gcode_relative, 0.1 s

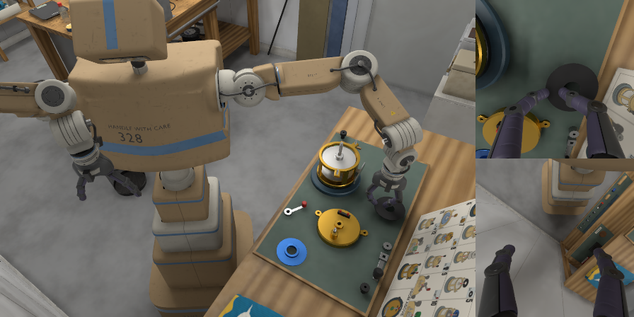R 265 -101 286, 0 0 -100, 0 100 0, 126, tips 0 -74 146, 0 74 147. L 190 675 52, 0 0 -100, 41 91 0, 14, tips 0 14 146, 0 -17 146. Base. Camera 824 284 999, -68 -5 -74, 2 100 -8

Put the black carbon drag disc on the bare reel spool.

T2 G91 G1 X0.2 Y-0.3 Z5.6 A0.0 B0.0 C0.0 S0.0
